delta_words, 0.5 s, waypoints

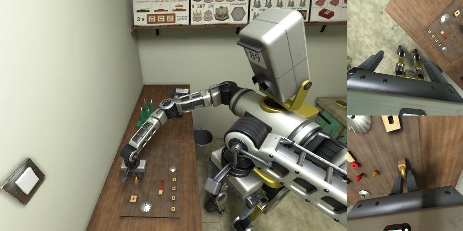R -206 762 487, 0 99 11, -100 0 3, 11. L 129 430 221, 0 100 0, -47 0 88, 110. Base. Camera 809, -2 61 80, 100 3 0

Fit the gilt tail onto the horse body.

R up 13 away 1 cw 1 close 4 B500500500
